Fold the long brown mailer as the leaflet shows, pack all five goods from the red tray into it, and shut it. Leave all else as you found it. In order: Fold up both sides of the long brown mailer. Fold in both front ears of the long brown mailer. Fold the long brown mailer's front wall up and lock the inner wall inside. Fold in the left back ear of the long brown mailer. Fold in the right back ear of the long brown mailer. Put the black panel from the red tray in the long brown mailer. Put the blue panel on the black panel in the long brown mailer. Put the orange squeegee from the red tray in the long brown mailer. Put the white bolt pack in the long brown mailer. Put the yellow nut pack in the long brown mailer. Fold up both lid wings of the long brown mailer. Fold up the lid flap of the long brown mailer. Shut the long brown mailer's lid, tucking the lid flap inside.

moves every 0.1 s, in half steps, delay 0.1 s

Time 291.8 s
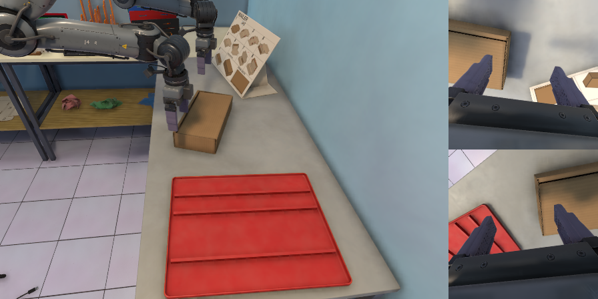C541 R473629430500600500521500598094e392555405 L489628523500600500521500598094e412567550

done
